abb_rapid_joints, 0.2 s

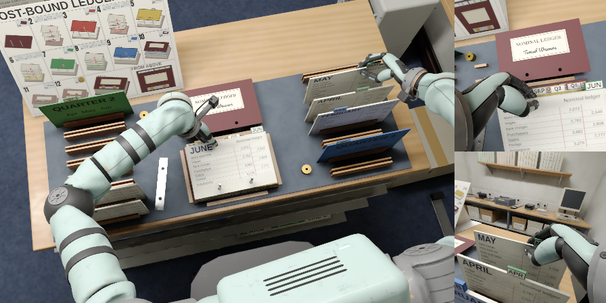R joints 16 72 -22 97 104 -31 25, 507 -354 168, 22 61 -76, 97 -9 20, 0, tips 15 45 98, 17 55 106, 4 54 106. L joints 59 35 -64 86 100 -87 120, 444 32 70, -49 -55 -68, -64 -30 70, 2, tips 14 -34 102, 17 -50 104, 3 -48 103. Torso joints 377. Base. Camera 57 90 1132, 32 -8 -95, -21 -98 1
T_ROB_R: MoveAbsJ [15.7,72.3,-21.6,96.8,104.2,-31.2,25.0], vmax, fine, tool0;
T_ROB_R: g_MoveTo 0.0;
T_ROB_R: Set_thumb [15.4,44.6,97.6];
T_ROB_R: Set_index [17.5,54.8,105.9];
T_ROB_R: Set_middle [3.7,53.9,105.7];
T_ROB_L: MoveAbsJ [59.1,34.8,-64.4,86.5,100.2,-87.3,119.8], vmax, fine, tool0;
T_ROB_L: g_MoveTo 2.0;
T_ROB_L: Set_thumb [13.8,-34.4,101.6];
T_ROB_L: Set_index [17.1,-49.5,103.7];
T_ROB_L: Set_middle [3.2,-48.5,103.5];
Set_torso [377.3];
Set_base [0.0,0.0,0.0];

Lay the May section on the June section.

T_ROB_R: MoveAbsJ [21.7,76.6,-24.5,101.0,99.6,-32.8,37.7], vmax, fine, tool0;
T_ROB_R: Set_thumb [17.4,57.6,89.2];
T_ROB_R: Set_index [17.5,47.9,103.8];
T_ROB_R: Set_middle [4.3,47.7,103.5];
T_ROB_L: MoveAbsJ [60.4,36.9,-65.5,90.3,94.8,-87.8,123.2], vmax, fine, tool0;
T_ROB_L: g_MoveTo 0.0;
T_ROB_L: Set_thumb [13.8,-40.4,99.6];
T_ROB_L: Set_index [16.8,-44.1,102.3];
T_ROB_L: Set_middle [3.2,-45.5,102.8];
Set_base [0.0,0.2,0.0];
